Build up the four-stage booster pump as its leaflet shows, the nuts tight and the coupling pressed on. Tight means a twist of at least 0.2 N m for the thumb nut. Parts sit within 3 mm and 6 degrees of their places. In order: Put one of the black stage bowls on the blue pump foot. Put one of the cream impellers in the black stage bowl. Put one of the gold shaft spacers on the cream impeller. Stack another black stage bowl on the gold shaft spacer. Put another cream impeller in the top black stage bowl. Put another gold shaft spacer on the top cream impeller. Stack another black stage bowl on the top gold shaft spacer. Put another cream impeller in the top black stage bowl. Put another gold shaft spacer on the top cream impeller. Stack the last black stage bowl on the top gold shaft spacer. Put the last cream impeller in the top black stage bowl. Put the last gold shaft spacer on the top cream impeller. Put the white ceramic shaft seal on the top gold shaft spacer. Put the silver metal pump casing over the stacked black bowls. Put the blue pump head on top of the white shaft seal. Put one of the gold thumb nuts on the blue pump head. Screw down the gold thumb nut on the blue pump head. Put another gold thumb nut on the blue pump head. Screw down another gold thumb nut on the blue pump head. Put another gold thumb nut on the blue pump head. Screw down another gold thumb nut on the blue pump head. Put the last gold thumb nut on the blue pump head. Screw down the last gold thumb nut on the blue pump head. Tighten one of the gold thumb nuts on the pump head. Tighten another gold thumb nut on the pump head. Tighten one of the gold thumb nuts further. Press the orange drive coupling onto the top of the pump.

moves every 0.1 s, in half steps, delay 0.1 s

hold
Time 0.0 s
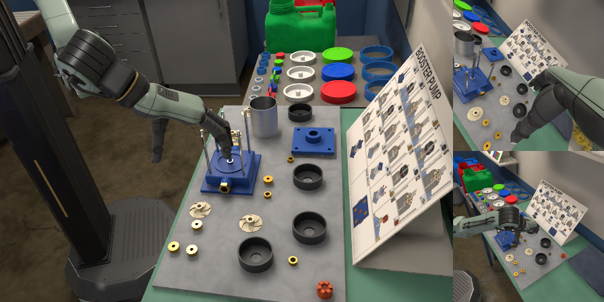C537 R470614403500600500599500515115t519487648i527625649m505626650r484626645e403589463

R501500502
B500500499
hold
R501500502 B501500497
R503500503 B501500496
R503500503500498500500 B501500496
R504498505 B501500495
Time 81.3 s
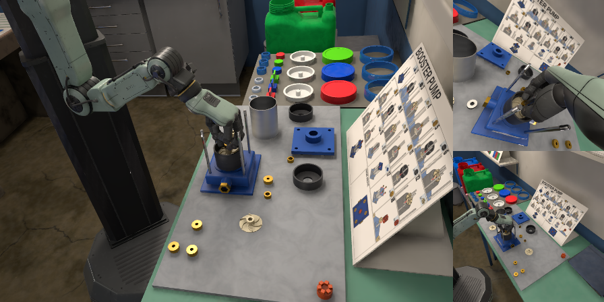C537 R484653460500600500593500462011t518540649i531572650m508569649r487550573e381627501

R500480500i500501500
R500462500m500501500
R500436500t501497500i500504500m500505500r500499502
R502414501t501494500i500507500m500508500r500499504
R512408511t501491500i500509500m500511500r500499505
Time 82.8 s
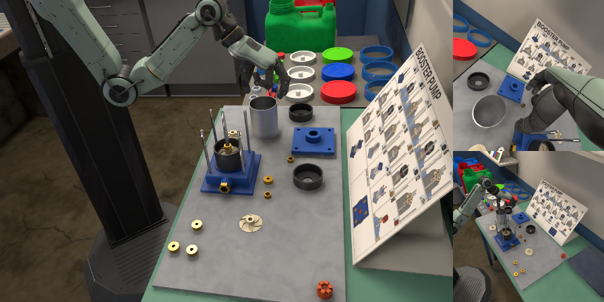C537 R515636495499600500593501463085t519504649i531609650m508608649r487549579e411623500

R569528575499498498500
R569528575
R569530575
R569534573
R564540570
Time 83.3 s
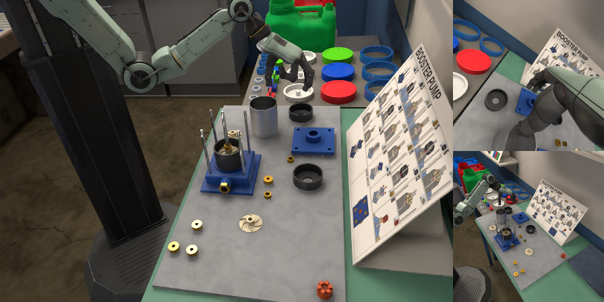C537 R534644516499600499593501464097t519498649i531614650m508614649r487549579e425617508

R550556554
R534568536
R515566516
R503558503501498498500
R499542498
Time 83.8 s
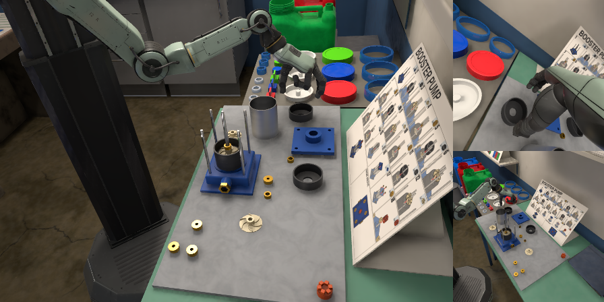C537 R544660527499600499593501464097t519498649i531614650m508614649r487549579e432613513

R499528496501500498500
R499514498
hold
hold
hold
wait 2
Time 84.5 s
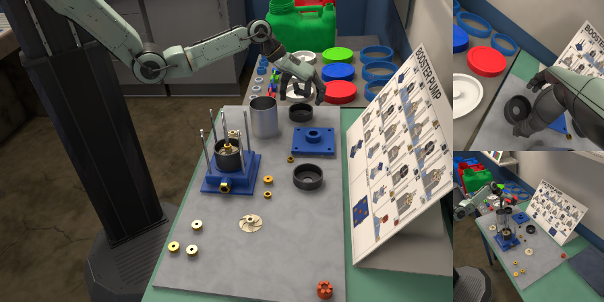C537 R544665527500600500593500464097t519498649i531614650m508614649r487549579e431614513

hold
R499520498
R499538498
R499542498
R501532498
R499522498
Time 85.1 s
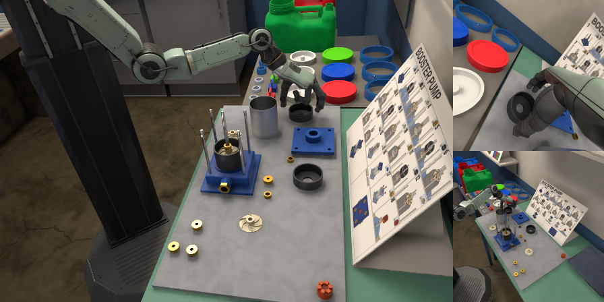C537 R544673527500600500593500464097t519498649i531614650m508614649r487549579e431614513

R500514500
hold
hold
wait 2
Rt500503500i500495500m500496500
Rt500506500i500492500m500493500
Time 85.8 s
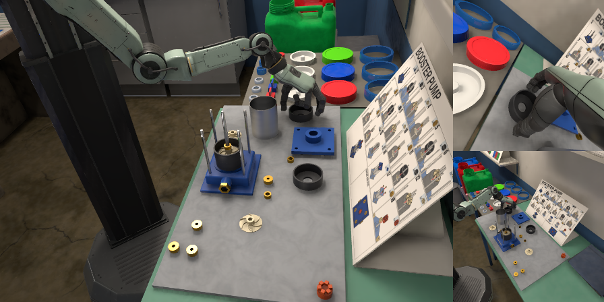C537 R545675527500600500593500464097t519498649i531614650m508614649r487549579e431614513

Rt500509500i500490500m500490500
Rt500510500i500494500m500489500
Rt500510500i500494500m500495500
Rt500499500i500495500m500500501
Rt500503500i500497500m500498500
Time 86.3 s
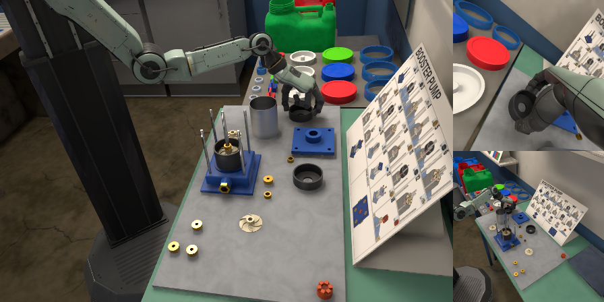C537 R545675526500600500593500464076t519508649i531602650m508603650r487549579e431614513

Rt501510500i499495500m500494499r500500497
Rt501517500i499494500m500492499
Rt501515500m500494499r500500496
Rt501516499i500491500m500492499r500500497
Rr500500497
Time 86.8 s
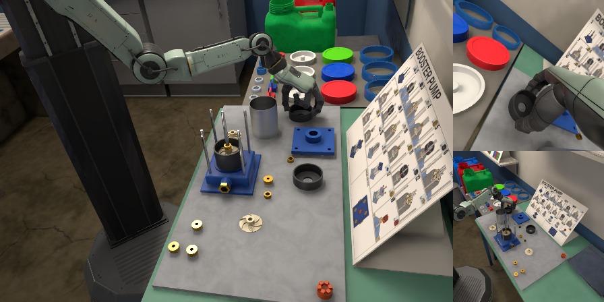C537 R545675526500600500593500464074t520509649i531602650m508602650r487549575e431614513

Ri499491500r500500497
Rt500516499r500501497
hold
R498492501r500501497
R498478501
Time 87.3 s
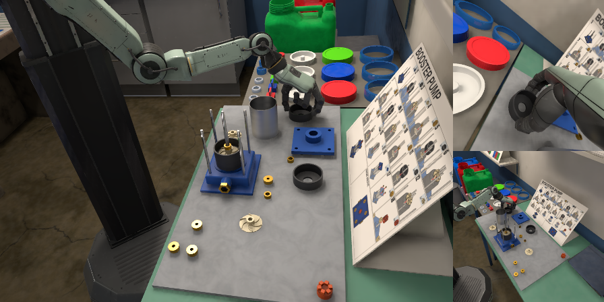C537 R545675526500600500593500464073t519509649i531601650m508602650r487550571e431614513

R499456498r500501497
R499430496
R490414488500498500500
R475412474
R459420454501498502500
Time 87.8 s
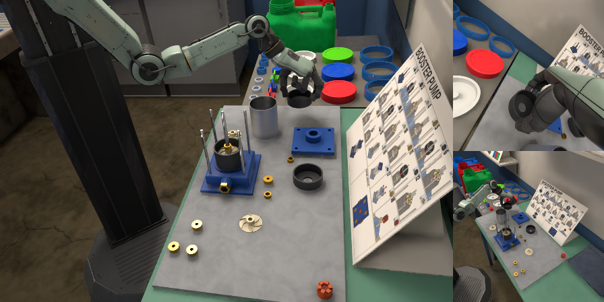C537 R543658525501600500594499465073t519509649i531601650m508602650r487551568e430614512

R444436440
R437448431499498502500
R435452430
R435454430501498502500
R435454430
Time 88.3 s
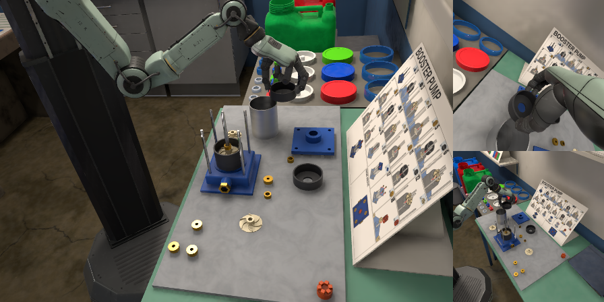C537 R527641507501600500594499466073t519509649i531601650m508602650r487551568e420620505

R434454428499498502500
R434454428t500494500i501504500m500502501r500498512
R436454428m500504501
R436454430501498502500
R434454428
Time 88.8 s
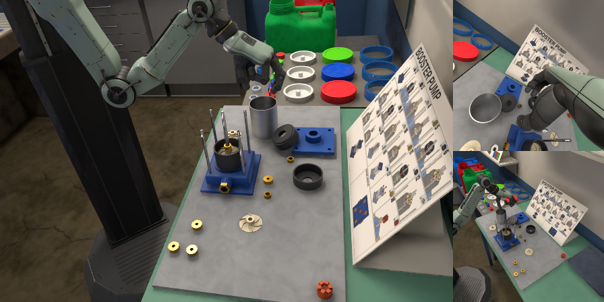C537 R509628488501600500595499468063t519515648i531598650m508598650r487549578e411623499

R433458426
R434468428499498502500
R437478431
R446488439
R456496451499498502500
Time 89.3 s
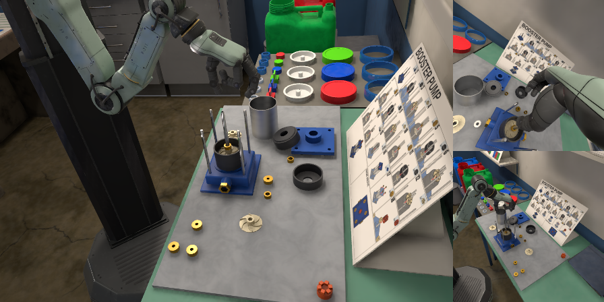C537 R491619468502600500595499469065t519514648i531598650m508598650r487549580e405624493

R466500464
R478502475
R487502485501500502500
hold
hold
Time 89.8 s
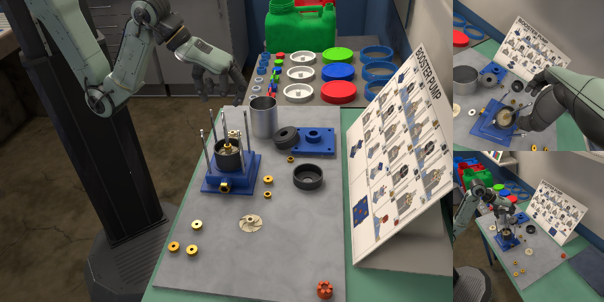C537 R484619461501600500596500470065t519514648i531598650m508598650r487549580e402625491

hold
hold
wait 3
R520500511504486501500t500497500i500502500m500503500
R540500521510470499500t500494500i500506500m500506500
R547500525512466498500t500491500i500509500m500509500
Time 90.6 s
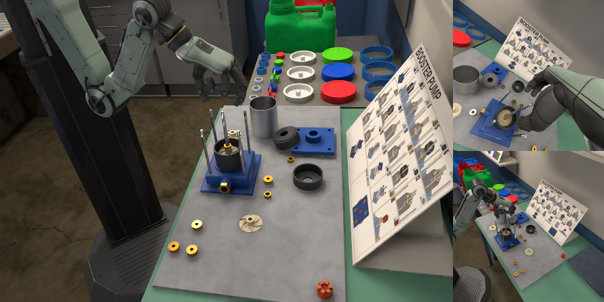C537 R485619461500600501596500472065t519514648i531598650m508598650r487549580e403624490

R547500525512466498500t500490500i500510500m500510500
R546500528514466498500t500490500i500509500m500510500
R544500528514468498500m500506500
R546506528514468498500
R548518527514466498500
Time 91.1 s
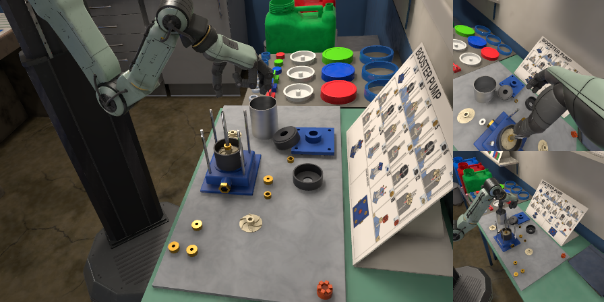C537 R499619470498599513600501507094t519499648i531613650m508613650r487549580e414621484

R548534527512466498500
R548546527512468498500
R548554527513468496500
R546558528513468496500
R548560527514468498500
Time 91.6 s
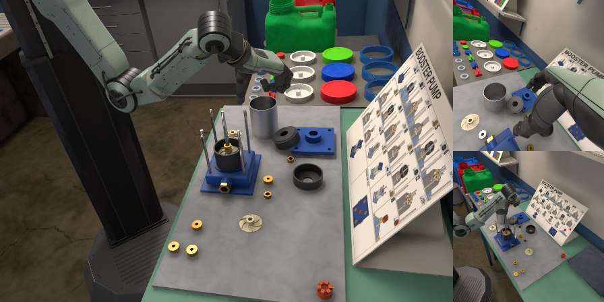C537 R512629478493597523592498539096t519498648i531613650m508613650r487549580e422617481

R546558528512468498500
R543554524511470496500
R538552522510474497500
R531552518510478497500
R521556513508480498500
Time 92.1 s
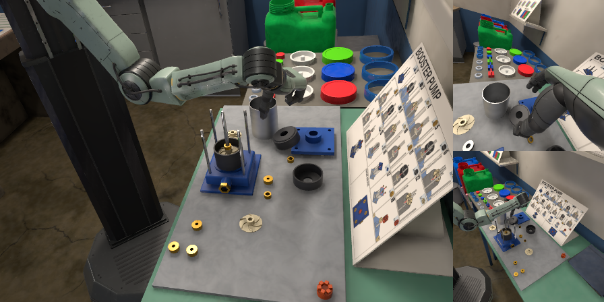C537 R524645485485594531577491564096t519498648i531613650m508613650r487549580e434610478

R515560508508480498500
R509556503505484496500
R504550501503488497500
R502550499504488499500
R499536498504490499500
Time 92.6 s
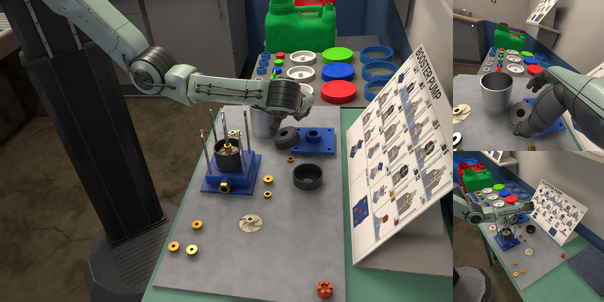C537 R527660488480592534564486575096t519498648i531613650m508613650r487549580e444601474

R499514498
hold
hold
hold
hold
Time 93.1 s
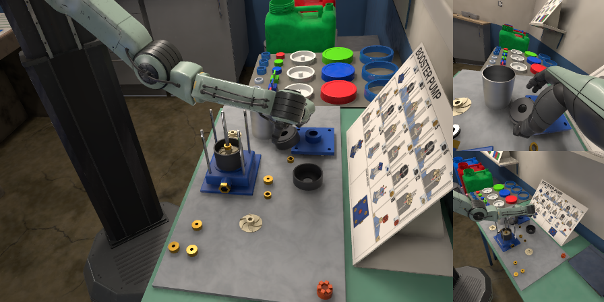C537 R527665487479591535561484578096t519498648i531613650m508613650r487549580e448598473

hold
R501518502t500502500i499499500m500499500
R501532504
R501536504i500499500
R503532503
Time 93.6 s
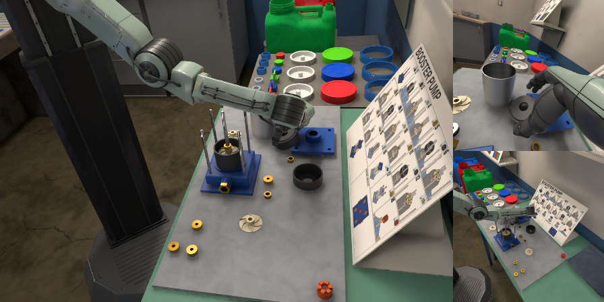C537 R527669488479591535561484578094t519500648i530612650m508613650r487549580e449596472

R503528503
R502520501
R502512501
hold
R500500500
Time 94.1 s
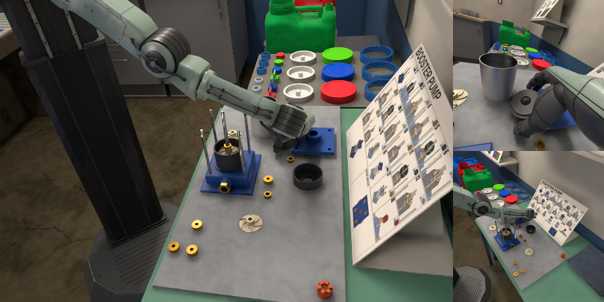C537 R528675489479591535561484578093t519500648i531612650m508613650r487549580e455589470

hold
hold
Rt500504500i500498500m500498500
Rt500507500i500495500m500495500
Rt500510500i500492500m500492500
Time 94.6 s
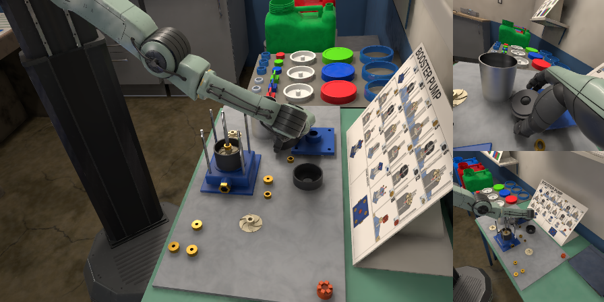C537 R528675489479591535561484578090t519502648i531611650m508611650r487549580e455590471

Rt500506500i500490500m500490500
Rt500506500i500495500m500495500
Rt500501500i500501500m500495500
Rt501508501i499497500m500498500r500500499
Rt501516500i499492500m500494499r500500496
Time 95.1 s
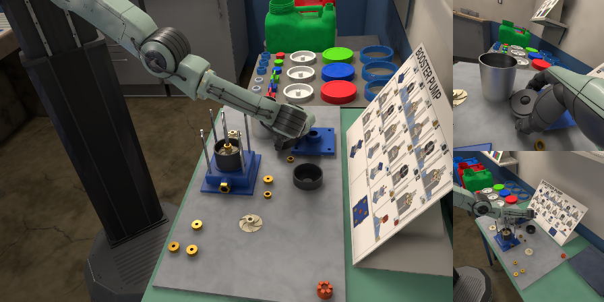C537 R528675489479591535561484578077t519508648i531604650m508604650r487549580e455590471

Rt501523499i499489500m499490499
Rr500500496
Ri499488500m500489499r500500497
Rt501521498r500500497
Rr500501497
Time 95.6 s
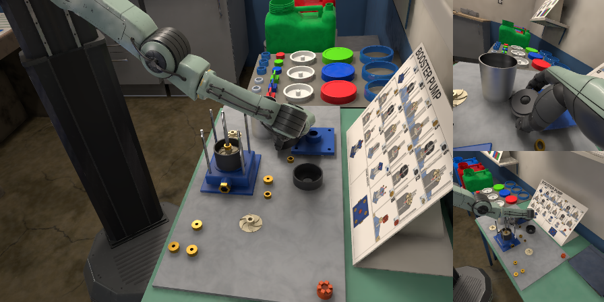C537 R528675489479591535561484578074t519511649i531603650m508604650r487549574e455590471

R500498500
R500488500r500501497
R502474499498500501500
R505464503495502497500r500501497
R506458505494504495500
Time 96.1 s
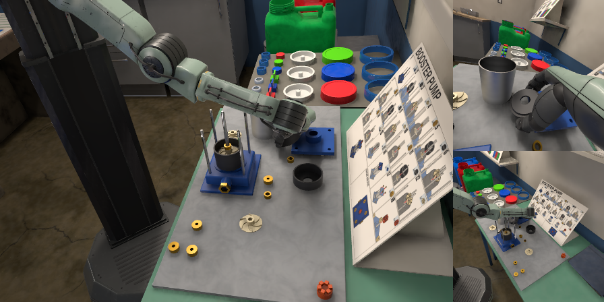C537 R528673488479592534561485578073t519510649i531603650m508603650r487550570e452593472

R508458506492504494500
R513458509488506493500
R514456510485508492500
R514454510482508489500
R517450514479510486500
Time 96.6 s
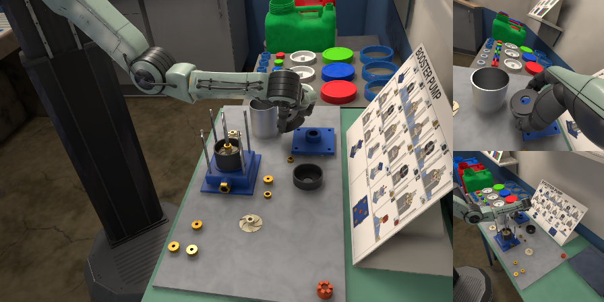C537 R532659490488597523565490576073t519510649i531603650m508603650r487551568e443604478

R519450519476512484500
R518462530474512485500
R516478539473512485500
R515492548472512484500
R512498553474512483500
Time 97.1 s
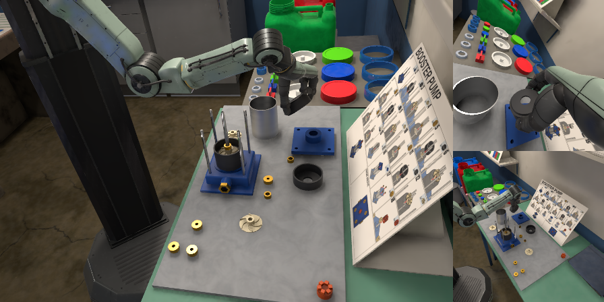C537 R538650497504600499572497569073t519510649i531603650m508603650r487551568e435611488

R510500553474512483500
R512502553471512482500
R512502553471512482500
R511504555474512483500
R508510554474512483500
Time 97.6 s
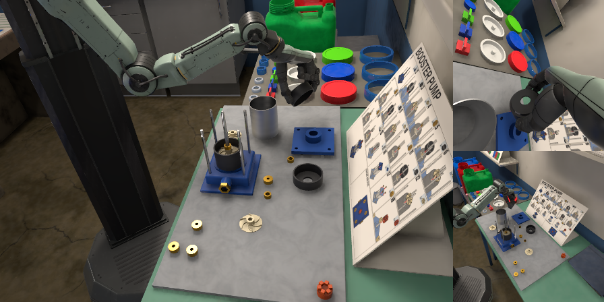C537 R542649511519594472580502560073t519511649i531603650m508603650r487551568e427617501

R505518551472512484500
R498532547472512484500
R491546545471512482500
R486552544471512482500
R484554545474512483500
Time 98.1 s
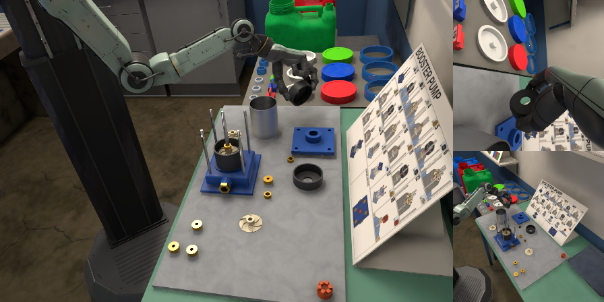C537 R542657523528579446587502549073t519511649i531603650m508603650r487551568e420619511

R486554542474512483500
R488546537477510486500
R494526521487504491500
hold
hold
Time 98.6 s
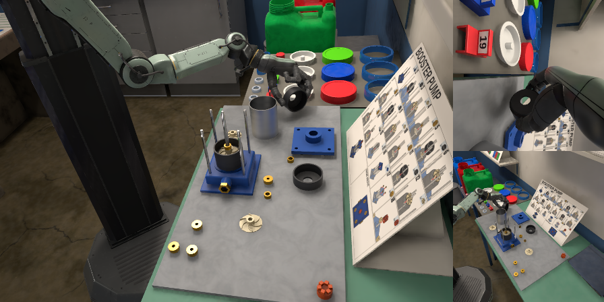C537 R539667531532564430591500541073t519511649i531603650m508603650r487551568e418619518

hold
hold
hold
hold
hold
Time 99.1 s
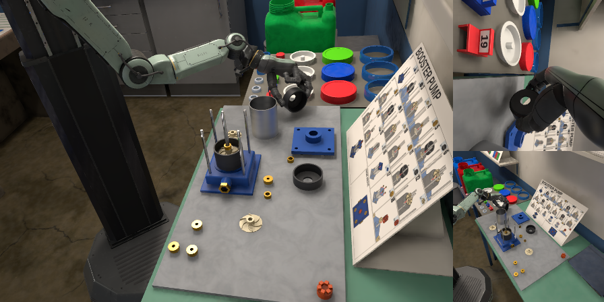C537 R539667531532564430591500541073t519511649i531603650m508603650r487551568e417619518

hold
R500510500
R500522500
R498524501
R499520502
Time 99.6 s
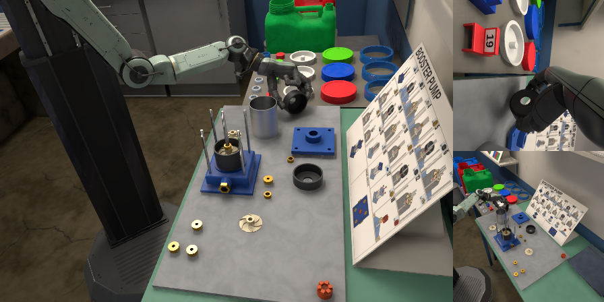C537 R539670531531564430591500541073t519511649i531603650m508603650r487551568e418619518

R500514500
R500510500
hold
hold
hold
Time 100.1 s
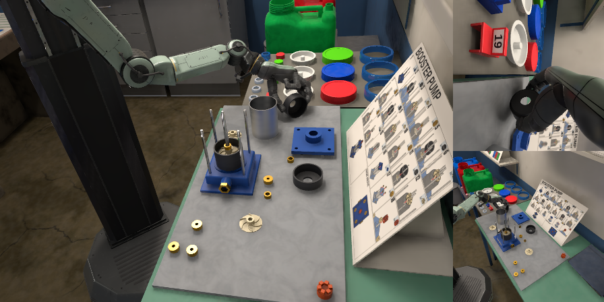C537 R539673531532564430591500541074t518510649i531603650m508604650r487551568e418619518

Rt501511500i500494500m500495500
Rt501500500i500500501m500499500
Rt500499500i500501500m500501500
hold
Rt501500500i500501500m500501500
Rt500499500i500501500m500501500
Rt500495500i500505500m500505500r500500501
Rt501490500i500508500m500508500r500498505
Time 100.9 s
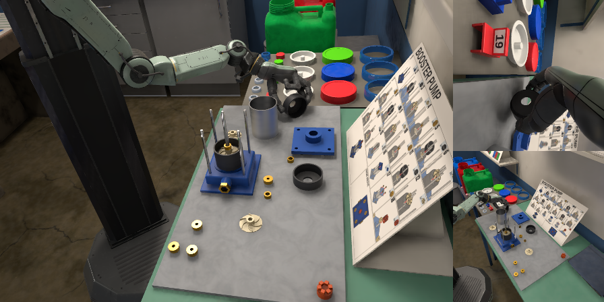C537 R539673531532564430591500541079t518507649i531606650m508606650r487551568e418619518

Rr500499506
Rt501496500r500499507
Rr500499506
Rr500499505
R501498496507502504500
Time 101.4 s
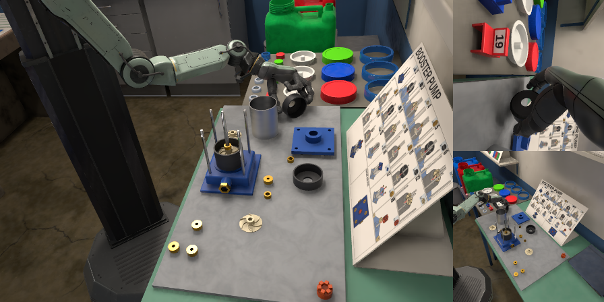C537 R539673531532564430591500541095t519499649i531613651m508613650r487549576e418619518

R503494491520502511500
R505490488529500514500r500500501
R503490491533500513500
R502490493533500513500
R503490495532500515500
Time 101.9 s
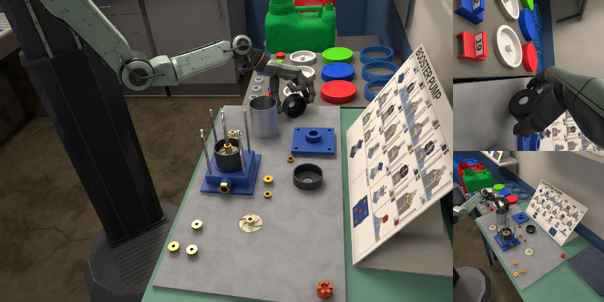C537 R539672530524581447591500541095t519499649i531613650m508613650r487548580e419619515

R505492494532500515500
R504494493534500515500
R504496493534500515500
R504494493533500513500
R502496493532500515500
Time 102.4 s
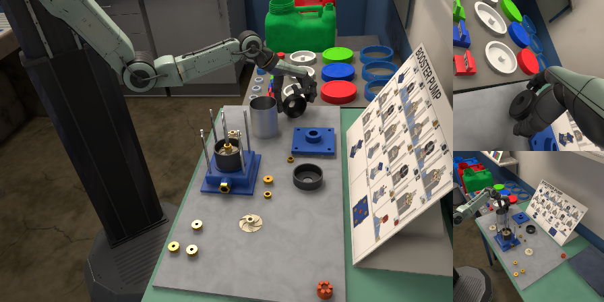C537 R540671529511596475591500541095t519499649i531613650m508613650r487548580e423618510

R502498493532500515500
R504498493534502515500
R503500491534502515500
R503502491534500515500
R503502491531500513500
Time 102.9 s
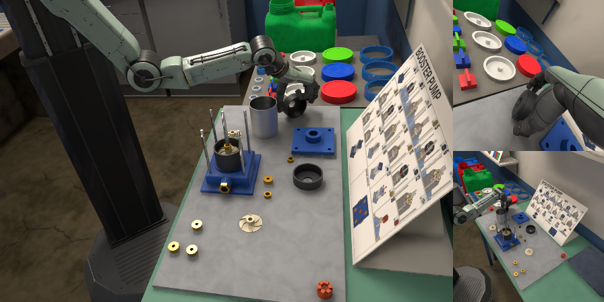C537 R540671529497600507591500541095t519499649i531613650m508613650r487548580e429615504

R503502491531500513500
R504502493534500515500
R502506493534500515500
R502506493532500515500
R504506493531502513500
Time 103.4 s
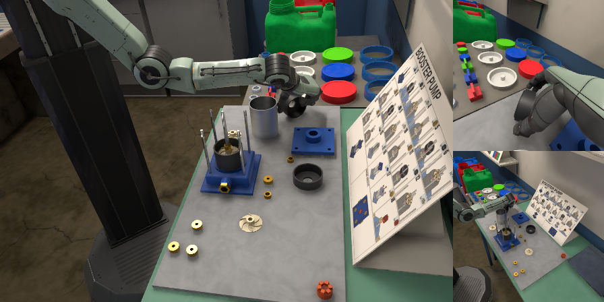C537 R540671528483591537591500541095t519499649i531613650m508613650r487548580e438610497

R504506493531502513500
R503506495529500512500
R503504495519500509500
R501504496514500506500
R501504498514500506500
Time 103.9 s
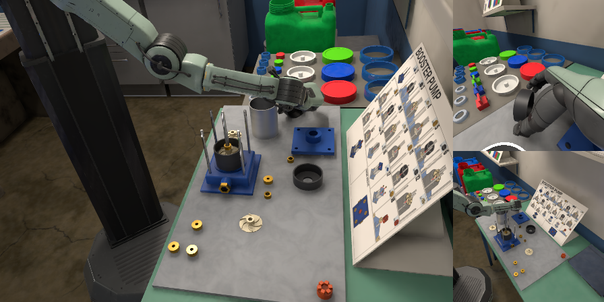C537 R541672528474577558591500541095t519499649i531613650m508613650r487548580e450600490

R499504498512500507500
R499502498507500504500
hold
hold
R498498501500500500500
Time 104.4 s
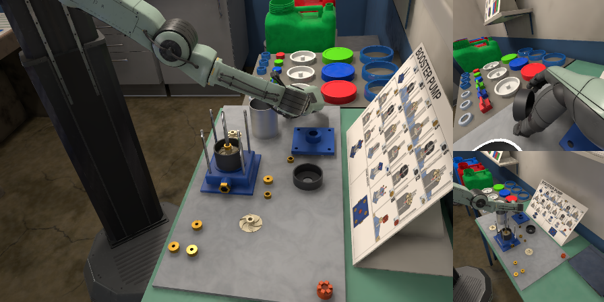C537 R541673527471571564591500541095t519499649i531613650m508613650r487548580e459591487

hold
hold
Ri500502500
R500502500t500504500i500498500m500496500
Rt500507500i500494500m500493500
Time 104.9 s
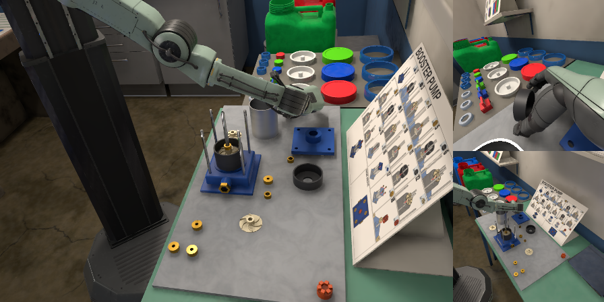C537 R540673527471571564591500541095t519499649i531614650m508613650r487548580e458591487

Rt500510500i500490500m500490500
R498500501t500511500i500491500m500489500
Rt500504500i500491500m500495500
Ri500502500m500499500
Rt501510500i500499500m500496499r500500497
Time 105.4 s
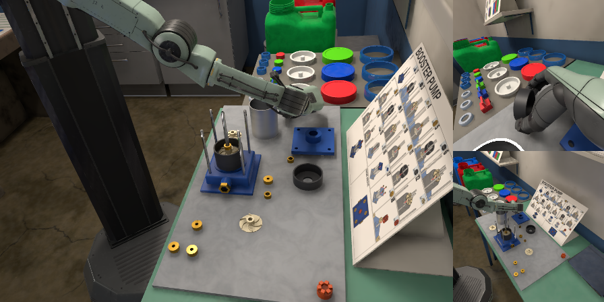C537 R540673528471571564591500541076t519507649i531603650m508603650r487548580e458591487

R500498500t501519500i499496500m500492499r500500496
R500494500t501520499i499492500m500490499
R500490500t501520498i499490499m500488498r500500496
R500488500493500498500t500520498m500487498
R498490501488500495500r500500497
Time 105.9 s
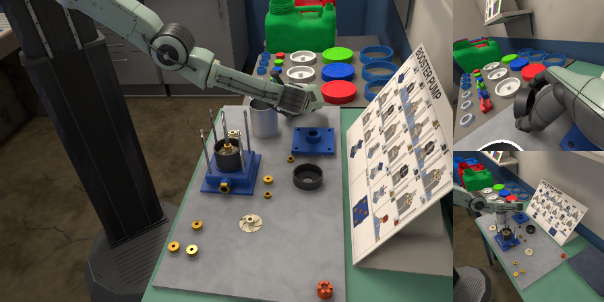C537 R540671527471571564591500541074t520510649i530604650m508603650r487548574e456593488

R497490503486500494500r500501497
R497492505485500492500
R497492505483500491500r500501497
R497490505476500489500
R498490507469500487500i500492500r500501497
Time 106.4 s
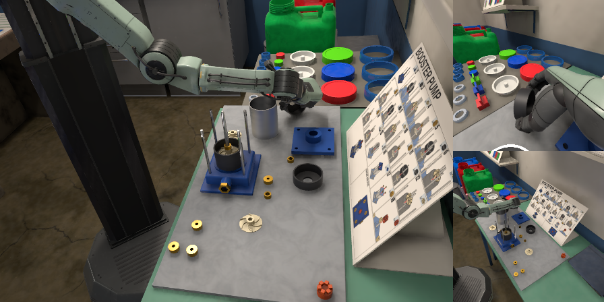C537 R540669528477583551591500541074t519510649i530603650m508603650r487550570e445605492

R496492507466500485500
R496494507468500485500
R496498507468500485500r500501499
R496500507466500485500
R496500507467500487500
